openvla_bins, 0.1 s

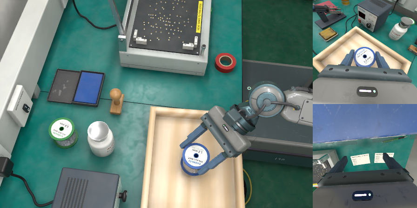R -53 -642 1087, -2 49 87, 13 -86 49, 110. L 88 123 767, -69 65 32, -51 -75 41, 63. Camera 808, 3 -49 -87

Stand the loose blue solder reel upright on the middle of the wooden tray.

128 128 128 128 128 128 255 128 129 130 128 128 128 124
